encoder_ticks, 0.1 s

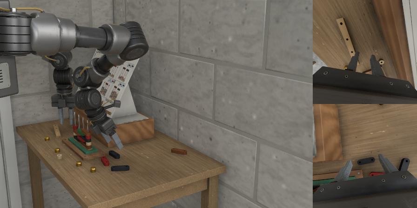R joints 85 19 -127 111 -66 -43 25, 498 -221 57, 43 -17 -88, -36 -93 0, 79. L joints 84 6 -119 64 -61 7 -4, 592 122 56, 0 0 -100, 43 -90 0, 34. Torso joints 775. Camera -582 -1118 589, 81 53 -26, 54 -84 -1
3020,2261,598,3308,1292,1561,2334,79,3008,2119,699,2777,1354,2129,2007,34,775

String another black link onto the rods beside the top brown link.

3009,2260,596,3297,1303,1553,2324,79,3008,2119,699,2777,1354,2130,2007,34,775
